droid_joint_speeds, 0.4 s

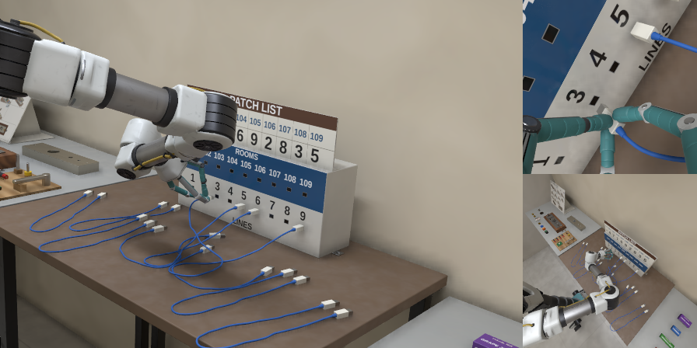R joints 74 23 -113 100 15 -71 -74, 687 12 75, 76 1 -65, -65 -1 -76, 4, tips 0 -3 195, 11 4 198, -11 3 198. Torso joints 454. Base. Camera -512 -1253 646, 72 64 -28, 68 -73 7

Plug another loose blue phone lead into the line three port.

[0.00, 0.00, 0.00, -0.01, 0.00, 0.00, 0.00, 0.85, 0.000, 0.000, 0.000, 0.000, 0.000, 0.000, 0.000, 0.000, 0.000, 0.000, 0.000, 0.000, 0.000]
